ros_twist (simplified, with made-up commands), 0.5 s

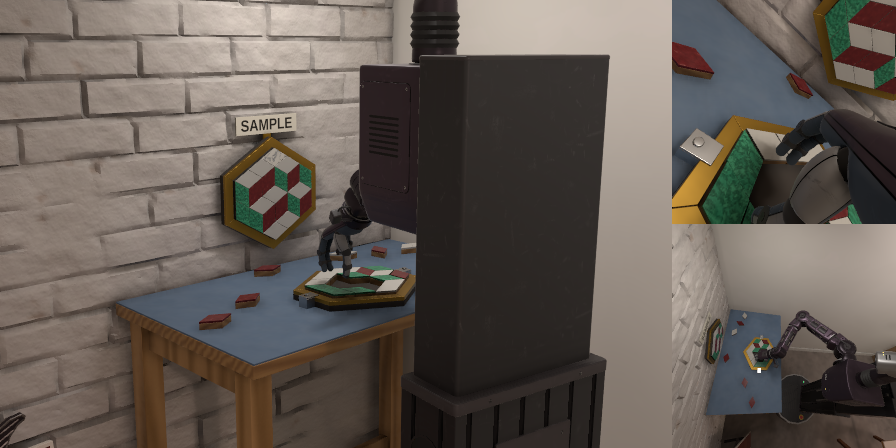R 484 -122 64, -1 -2 -100, 100 6 -1, 48, tips 13 9 104, 20 70 105, 5 70 105, -8 34 55, -18 33 50. Base. Camera -828 720 494, 82 -53 -21, -54 -84 0

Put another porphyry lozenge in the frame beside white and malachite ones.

twist: {linear: {x: -0.010, y: 0.241, z: 0.000}, angular: {x: 0.02, y: 0.01, z: 0.55}}
gripper: {position: 0.049}
thumb: {thumb_x: 0.000, thumb_y: 0.000, thumb_z: 0.000}
index: {index_x: 0.000, index_y: 0.000, index_z: 0.000}
middle: {middle_x: 0.000, middle_y: 0.000, middle_z: 0.000}
ring: {ring_x: 0.000, ring_y: 0.000, ring_z: 0.000}
little: {little_x: 0.000, little_y: 0.000, little_z: 0.000}
cmd_vel: {linear: {x: 0.000, y: 0.000}, angular: {z: 0.000}}
